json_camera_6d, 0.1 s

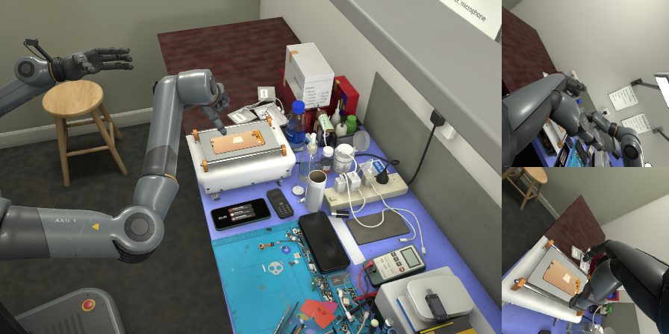R -82 -133 1154, 34 59 73, -15 -73 67, 54, tips 17 -2 124, 28 94 125, 6 44 75, -13 40 67. L -369 -274 1118, 84 25 -48, -53 51 -68, 96, tips 17 13 122, 29 -106 124, 6 -107 125, -18 -107 121. Camera 955, 0 -70 -71
{"right": {"position": [-0.082, -0.133, 1.154], "rotation": [-0.927, 0.339, 0.158, -0.153, -0.730, 0.666], "gripper": 0.054, "thumb": [0.017, -0.002, 0.124], "index": [0.028, 0.094, 0.125], "middle": [0.006, 0.044, 0.075], "ring": [-0.013, 0.040, 0.067]}, "left": {"position": [-0.369, -0.274, 1.118], "rotation": [-0.073, -0.825, -0.561, -0.532, 0.508, -0.678], "gripper": 0.096, "thumb": [0.017, 0.013, 0.122], "index": [0.029, -0.106, 0.124], "middle": [0.006, -0.107, 0.125], "ring": [-0.018, -0.107, 0.121]}}

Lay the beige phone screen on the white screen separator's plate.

{"right": {"position": [-0.084, -0.133, 1.154], "rotation": [-0.929, 0.337, 0.153, -0.154, -0.728, 0.668], "gripper": 0.054, "thumb": [0.017, -0.002, 0.124], "index": [0.028, 0.093, 0.125], "middle": [0.006, 0.044, 0.075], "ring": [-0.013, 0.040, 0.067]}, "left": {"position": [-0.369, -0.274, 1.118], "rotation": [-0.073, -0.825, -0.561, -0.531, 0.508, -0.678], "gripper": 0.096, "thumb": [0.017, 0.013, 0.122], "index": [0.029, -0.106, 0.124], "middle": [0.006, -0.107, 0.125], "ring": [-0.018, -0.107, 0.121]}}
